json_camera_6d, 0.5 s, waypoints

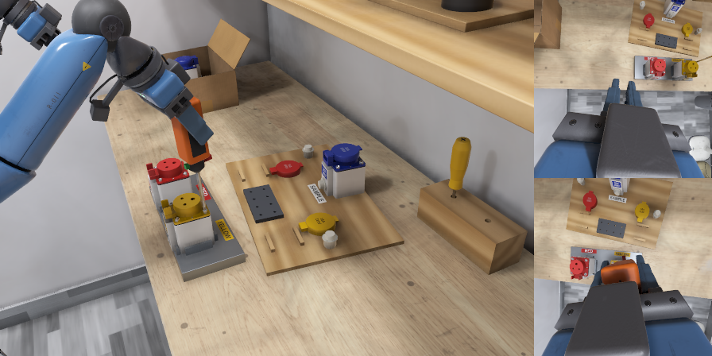R -120 -82 798, 45 56 70, 60 39 -70, 46. L -390 -247 1008, 65 54 53, 25 51 -83, 15. Base. Camera 614, -7 -84 -54
{"right": {"position": [-0.120, -0.082, 0.798], "rotation": [0.659, -0.734, 0.164, 0.604, 0.386, -0.698], "gripper": 0.046}, "left": {"position": [-0.390, -0.247, 1.008], "rotation": [0.718, -0.669, -0.194, 0.249, 0.507, -0.825], "gripper": 0.015}, "base": [0.000, 0.000, 0.000]}

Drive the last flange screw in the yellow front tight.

{"right": {"position": [-0.117, -0.070, 0.807], "rotation": [0.664, -0.729, 0.166, 0.604, 0.392, -0.694], "gripper": 0.030}, "left": {"position": [-0.387, -0.247, 1.009], "rotation": [0.720, -0.667, -0.193, 0.249, 0.507, -0.825], "gripper": 0.015}, "base": [0.000, 0.000, 0.000]}
